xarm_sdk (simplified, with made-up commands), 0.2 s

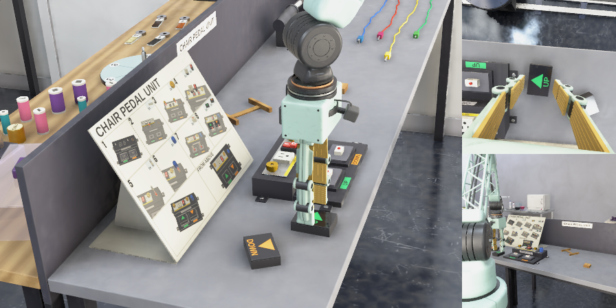R 619 435 56, 0 0 -100, 6 100 0, 70. Camera 274 1689 864, 33 -82 -47, -94 -35 -6
arm.set_servo_cartesian([619.0, 434.7, 55.9, -179.9, 0.2, 176.6])
arm.set_gripper_position(337)

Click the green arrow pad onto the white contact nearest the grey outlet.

arm.set_servo_cartesian([615.9, 435.2, 38.9, -179.9, 0.2, 177.6])
